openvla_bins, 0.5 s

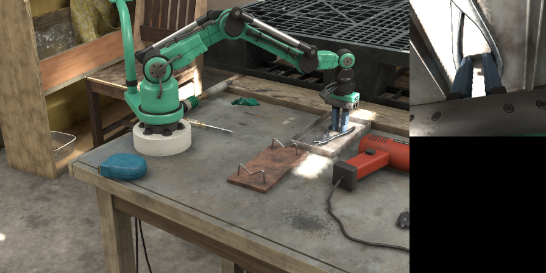R 345 -26 1445, 3 90 43, -75 -26 60, 13. Camera 617, -3 -90 -42

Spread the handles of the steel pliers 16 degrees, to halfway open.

127 84 107 128 128 128 178
